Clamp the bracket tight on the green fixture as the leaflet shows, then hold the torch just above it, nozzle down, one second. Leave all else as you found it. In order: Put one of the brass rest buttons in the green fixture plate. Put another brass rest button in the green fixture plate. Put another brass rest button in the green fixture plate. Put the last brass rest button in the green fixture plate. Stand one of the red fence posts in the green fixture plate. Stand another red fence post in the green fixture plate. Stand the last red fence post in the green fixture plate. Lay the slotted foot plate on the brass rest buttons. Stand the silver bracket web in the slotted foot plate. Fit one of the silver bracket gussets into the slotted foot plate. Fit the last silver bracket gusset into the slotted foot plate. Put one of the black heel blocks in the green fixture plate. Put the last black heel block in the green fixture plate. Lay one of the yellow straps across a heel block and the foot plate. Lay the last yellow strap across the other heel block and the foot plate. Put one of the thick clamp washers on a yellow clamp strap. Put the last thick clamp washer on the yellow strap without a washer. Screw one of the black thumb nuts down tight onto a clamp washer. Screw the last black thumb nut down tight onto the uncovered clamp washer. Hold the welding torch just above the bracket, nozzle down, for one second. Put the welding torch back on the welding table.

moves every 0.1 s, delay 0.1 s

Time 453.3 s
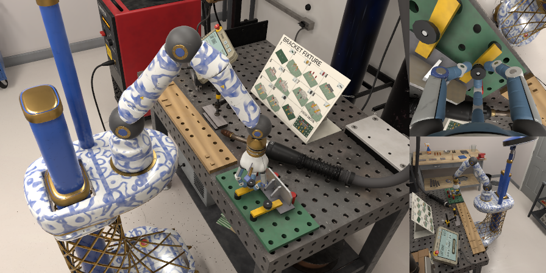C542 R537741456500600500437500578026t500480647i519510647m481512648e483620470

R500500499500538500500t500504498i492496496m508494496
R500500500500552501500t500514493i479489488m522486489
R500500500499558501500t500522487i468483478m532480478
R501500499499560500500t500525484i465482474m534479474
R501499499499560500500i466484475m533479475
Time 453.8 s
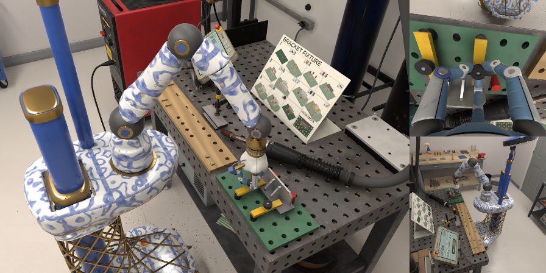C542 R537741456500600500503500600022t500483646i518508646m483511647e484620474

R501499499500561500500t500524485i465485475e504504520
R501499499499561500500
R502499499499560500500i464486475m531478476
R502499498499560500500
R502499498499561500500
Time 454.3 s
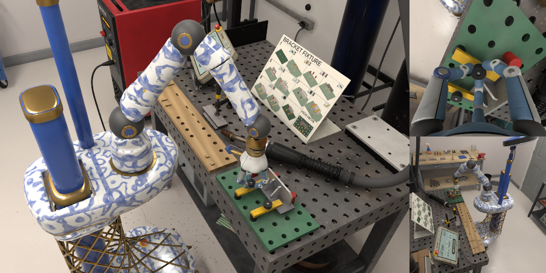C542 R537741456500600500590500545021t500483645i518507646m484512646e485622484

R502499497499560500500i463487474m530478476
R502499497499560500500e505509521
R502499497499560500500i463488475
R501499496499561499500
R501499496499560499500
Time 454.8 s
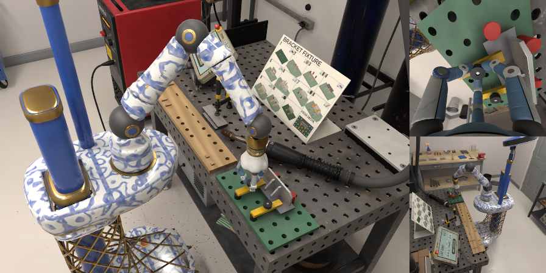C542 R537741457499600500581501442021t500482646i518506646m483510646e488626494

R500499496499561500500i465489476e506514522
R500499496500561500500e507516522
R500499496499561500500e506516521
R500499496499561500500e505516519
R499499496499560500500i468488477m535483475e505517519
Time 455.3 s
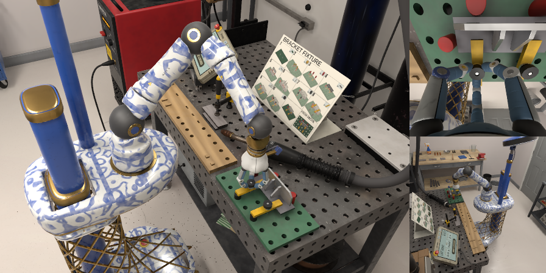C542 R537741457500600500486500401021t500481646i515508646m481508647e490633504

R499499497499560500500e505518518
R499499497499560500500i470486478m537485475
R499499498499560499500
R499499498499561499500e504519516
R499499498500561500500i471484478m538485475
